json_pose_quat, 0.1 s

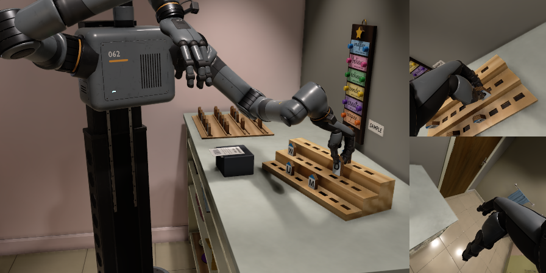R 505 -20 1240, 0 0 -100, 100 0 0, 96, tips 17 -13 122, 29 106 123, 6 107 125, -18 107 121. L 559 450 960, 1 1 -100, -14 -99 -1, 7, tips 17 -36 124, 25 -59 125, 6 -59 125, -14 -43 56. Base. Camera 1330 -487 1400, -81 50 -30, 52 85 -1
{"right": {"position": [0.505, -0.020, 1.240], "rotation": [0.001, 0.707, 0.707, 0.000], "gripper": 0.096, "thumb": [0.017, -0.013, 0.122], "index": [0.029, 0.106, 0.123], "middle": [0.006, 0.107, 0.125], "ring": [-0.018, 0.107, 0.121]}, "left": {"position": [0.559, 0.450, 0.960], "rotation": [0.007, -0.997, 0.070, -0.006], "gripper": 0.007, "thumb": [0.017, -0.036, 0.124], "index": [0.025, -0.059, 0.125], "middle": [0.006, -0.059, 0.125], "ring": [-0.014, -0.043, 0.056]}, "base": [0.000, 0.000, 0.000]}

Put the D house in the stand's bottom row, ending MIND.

{"left": {"position": [0.598, 0.427, 0.942], "rotation": [0.031, -0.997, 0.061, -0.022], "gripper": 0.000, "thumb": [0.021, -0.062, 0.113], "index": [0.024, -0.046, 0.120], "middle": [0.006, -0.047, 0.119]}}
